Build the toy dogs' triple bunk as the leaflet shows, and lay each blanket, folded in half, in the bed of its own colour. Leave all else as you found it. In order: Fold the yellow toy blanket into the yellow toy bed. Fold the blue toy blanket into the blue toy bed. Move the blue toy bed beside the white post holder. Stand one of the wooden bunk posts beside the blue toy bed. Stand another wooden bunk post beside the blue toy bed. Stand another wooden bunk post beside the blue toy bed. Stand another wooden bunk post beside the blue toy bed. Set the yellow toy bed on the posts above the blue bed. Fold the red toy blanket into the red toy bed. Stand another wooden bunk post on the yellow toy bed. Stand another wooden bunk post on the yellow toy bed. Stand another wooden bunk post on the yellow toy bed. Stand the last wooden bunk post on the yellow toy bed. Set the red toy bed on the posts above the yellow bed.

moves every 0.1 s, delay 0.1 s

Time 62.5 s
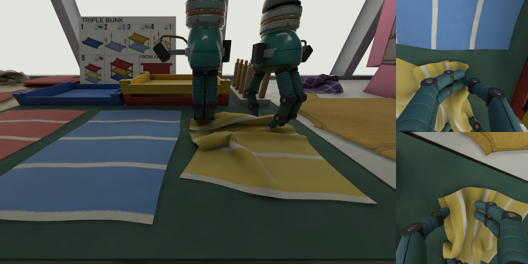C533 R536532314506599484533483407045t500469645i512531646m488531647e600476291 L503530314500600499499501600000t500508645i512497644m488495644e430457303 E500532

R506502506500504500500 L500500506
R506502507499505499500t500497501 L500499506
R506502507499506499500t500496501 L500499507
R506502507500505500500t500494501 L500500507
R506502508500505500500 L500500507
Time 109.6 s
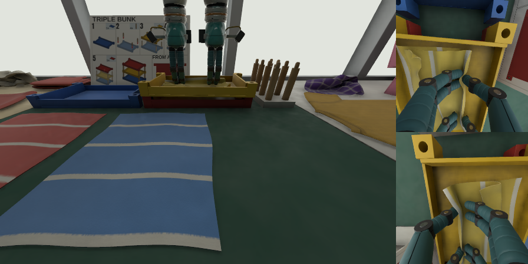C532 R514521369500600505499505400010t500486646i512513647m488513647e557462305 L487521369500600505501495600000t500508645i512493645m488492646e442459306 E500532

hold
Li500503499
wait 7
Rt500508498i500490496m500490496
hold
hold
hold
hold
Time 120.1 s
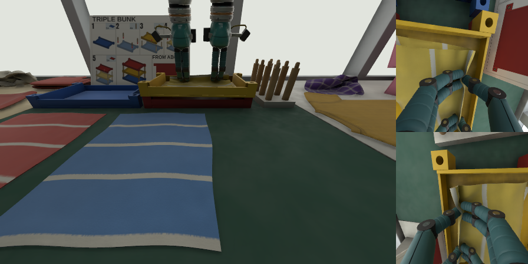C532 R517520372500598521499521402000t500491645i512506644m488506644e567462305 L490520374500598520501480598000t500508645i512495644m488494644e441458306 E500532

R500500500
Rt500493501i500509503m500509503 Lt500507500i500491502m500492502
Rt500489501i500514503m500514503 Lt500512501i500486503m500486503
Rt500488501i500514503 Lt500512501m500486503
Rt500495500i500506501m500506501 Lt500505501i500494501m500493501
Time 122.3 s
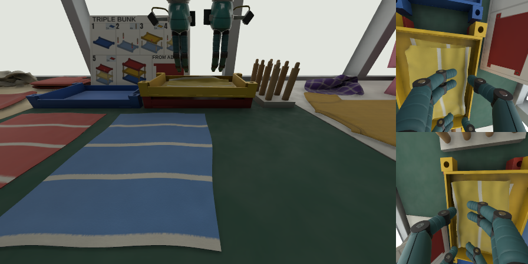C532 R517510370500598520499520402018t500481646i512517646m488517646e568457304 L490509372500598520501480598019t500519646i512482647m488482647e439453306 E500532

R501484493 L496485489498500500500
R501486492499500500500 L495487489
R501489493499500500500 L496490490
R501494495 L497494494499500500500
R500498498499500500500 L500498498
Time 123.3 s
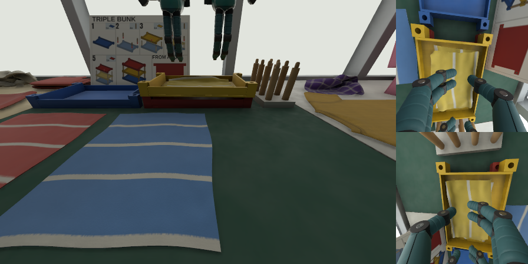C532 R516502362500599516499516401023t500479646i512519646m488519646e571452303 L486502362500599517500483599022t500520646i512481647m488481647e431448304 E500532

R488502464497500500500 L488503463496500500500
R488503463497500500500 L487504462496500500500e470495490
R487505461496500500500 L487504461496500500500e471495489
R487505459496500500500 L487504459496500500500e473497489
R486505458496500500500e502498499 L486505457496500500500e474498489
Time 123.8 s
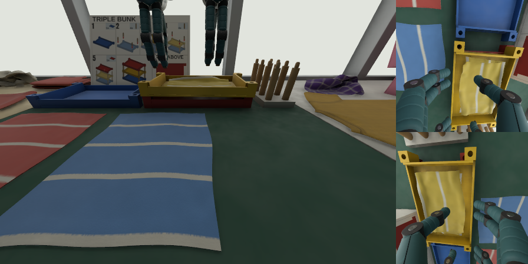C532 R509504341500599511499511401044t500469646i512530646m488530646e576452303 L479504341500599511501489599043t500531646i512470647m488471647e415446300 E500532

R485507455496500500500 L485507455496500500500e473500487
R485508454496500500500 L484508454496500500500e474499486
R485511453496500500500 L484510453496500500500
R485511455497500500500 L485511455496500500500
R486513459497500500500 L486513458496500500500
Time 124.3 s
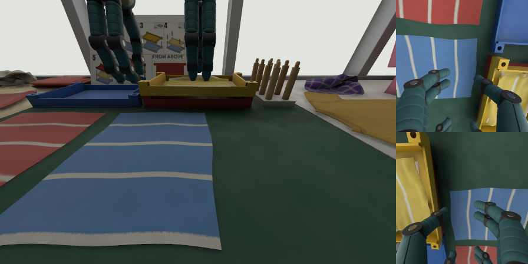C532 R501508316500600505499505400044t500469646i512530646m488530646e576453303 L470508316500600506501494600043t500531646i512470647m488470647e400445293 E500532

R488515464496500500500 L487515463496500500500
R490517471496500500500 L490517470496500500500
R492520476497500500500 L492520476497500500500
R494526482498500500500 L494525483497500500500
R495528488498500500500 L496527488e498512500
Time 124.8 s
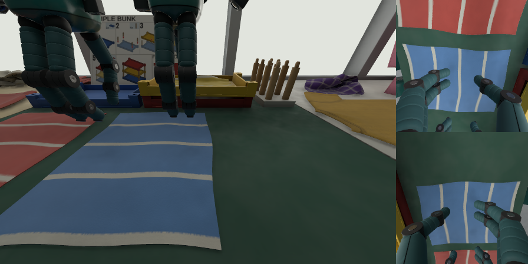C532 R496518299500600500499500400044t500469646i512530646m488530646e570458304 L464518299500600500500500600043t500531646i512470647m488470647e391449287 E500532

R498518494 L498518493e498507500
R499505499 L500506498e499502500
Le499500500
hold
hold
R501503500 L500502501
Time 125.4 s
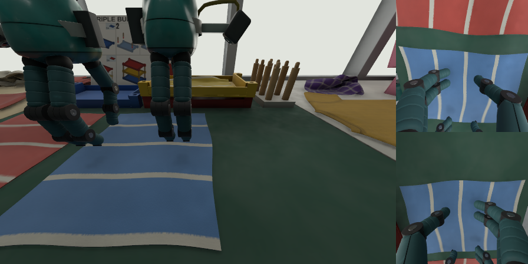C532 R495525296500600498499498400044t500469646i512530646m488530646e569463305 L463525296500600499500501600043t500531646i512470647m488470647e390452287 E500532

R501505500 L500505501
R500507500 L501507501
R500508501 L501507501
R500508501 L500507501
R500508500 L500507501
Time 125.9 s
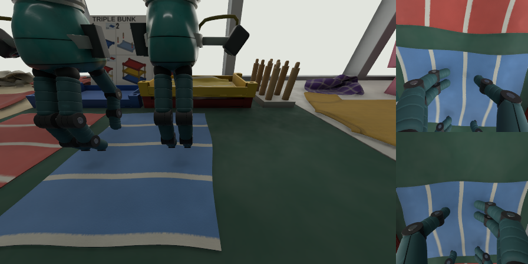C532 R495528297500600498499498400044t500469646i512530646m488530646e569465304 L464528297500600498501502600043t500531646i512470647m488470647e391454288 E500532

R500508500 L500507500
R500508500 L501507500
R500507500 L501506501
R500506500 L500506501
hold
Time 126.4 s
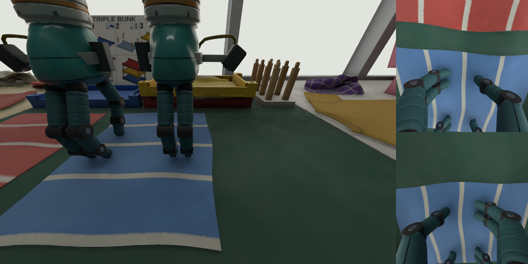C532 R495532297500600498499498400044t500469646i512530646m488530646e569468304 L464531297500600499500501600043t500531646i512470647m488470647e391456288 E500532

R500502500
hold
Lt500501500
Rt500504500i500496500m500496500 L500502500t500496500i500505500m500505500
R500502501t500512500i500488500m500488500 L500502501499500500500t500488500i500513500m500513500
R500502503498499500500 L500502503
R500502502t500499500i500488500m500488500 L500502502t500497500i500512500m500513500
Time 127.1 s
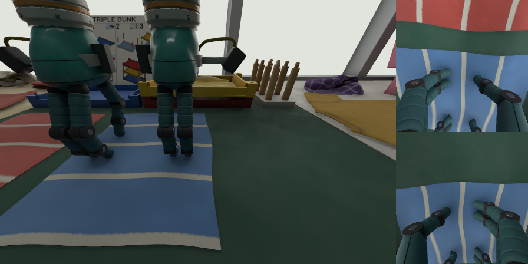C532 R495532297500600499499499400038t500471646i512526647m488526646e569468304 L464531298500600499500501600037t500529646i512475647m488474647e391457289 E500532

R500502501t500508498i500496499m500496499 L500502501t500486496i500510497m500510497
R500502501499500500500t500521492i500488495m500488495 L500502501t500473489i500518492m500518492
R500502503t500508500i500496500m500496500 L500502502t500465482i500523488m500523488
R500501504t500501500i500497500m500498500 L500500503t500475487i500518491m500519491
R500500503t500508497i500490497m500490497 L500500504t500512508i500490506m500490506
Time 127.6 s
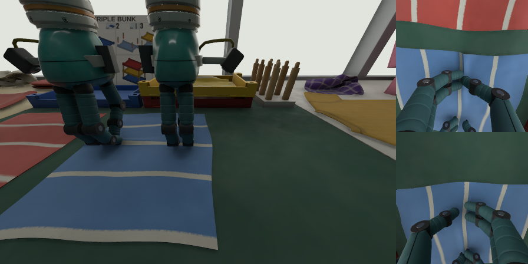C532 R495533299500600497499497400006t500488642i512511644m488511644e569468304 L464532300500600498500502600000t500502638i512497641m488497641e392457289 E500532

R500500503t500498502i500501501m500502501 L500500504t500509507i500494504m500494504
R500500504t500508497i500494498m500494498 L500500504t500514508i500490505m500489505
R500500503t500515493i500489496m500489496
Rt500495502i500504502m500504502 Lm500495502
Rt500491505 Lt500505502
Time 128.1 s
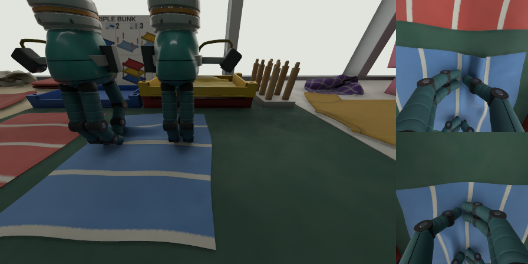C532 R495533300500600497500497400000t500494640i512505643m488505643e569468304 L464532301500600498500502600004t500510644i512489646m488489646e392457289 E500532

L500500500t500505502i500498501m500498501
Lt500505502
Ri500504501
Ri500503501m500502501 Lt500505502
R500500500t500498502i500503501m500502501 L500500501
R500498500t500497502m500502501 L500498501
